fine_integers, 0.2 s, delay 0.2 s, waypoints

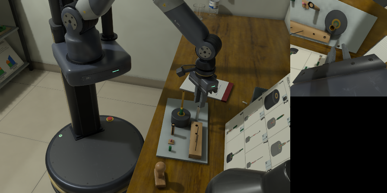R 495 286 94, 0 0 -100, -100 7 0, 22. Base. Camera 1078 -259 716, -69 38 -61, 47 88 1
49522,28594,9439,-21364,22988,-34,2233,0,0,0

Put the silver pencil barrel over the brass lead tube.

49698,28500,6639,-21363,22996,-31,2233,-77,12,-3
